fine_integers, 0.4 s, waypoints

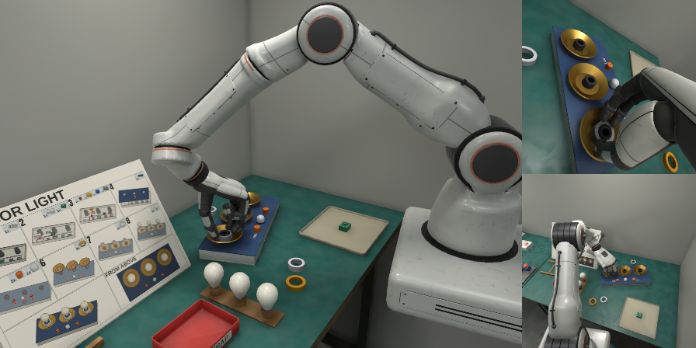R 630 -21 63, 0 1 -100, -48 -88 0, 31, tips 20 38 176, 33 90 177, 9 92 178, -14 59 87, -31 57 78. Base. Camera 151 775 594, 39 -84 -37, -91 -41 -1
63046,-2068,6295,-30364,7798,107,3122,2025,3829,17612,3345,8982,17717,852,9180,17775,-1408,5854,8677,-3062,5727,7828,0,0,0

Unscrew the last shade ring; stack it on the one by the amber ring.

63311,-2045,6122,-31119,-4781,-61,1718,2156,4263,17593,3335,8909,17748,876,8785,17680,-1408,5855,8779,-2985,5674,7882,-5,-5,-1
